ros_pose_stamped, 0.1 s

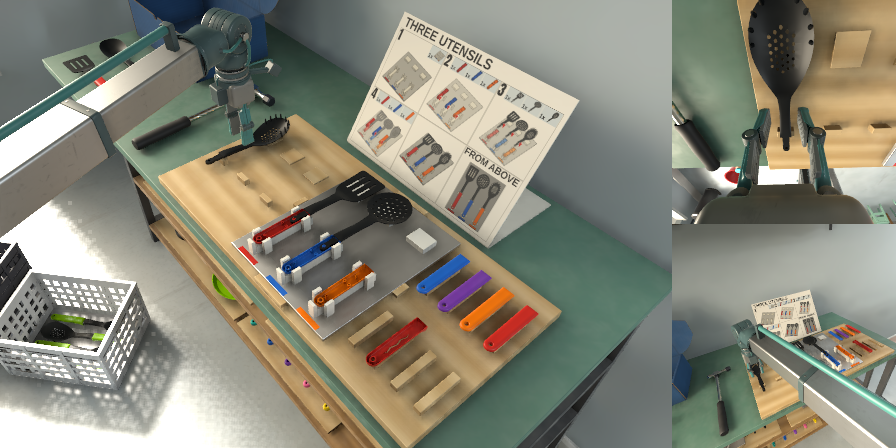R 890 280 69, 0 0 -100, 0 -100 0, 35. Base. Camera 433 -600 776, 44 54 -71, 77 -63 0
pose: {position: {x: 0.8904, y: 0.2799, z: 0.0692}, orientation: {x: 1.000, y: 0.001, z: -0.002, w: 0.001}}
gripper: {position: 0.0352}
base: {forward: 0.0000, left: 0.0000, turn_left: 0.000}

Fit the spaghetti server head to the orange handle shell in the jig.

pose: {position: {x: 0.8873, y: 0.2792, z: 0.0580}, orientation: {x: 1.000, y: -0.004, z: -0.002, w: 0.000}}
base: {forward: -0.0001, left: 0.0000, turn_left: 0.000}
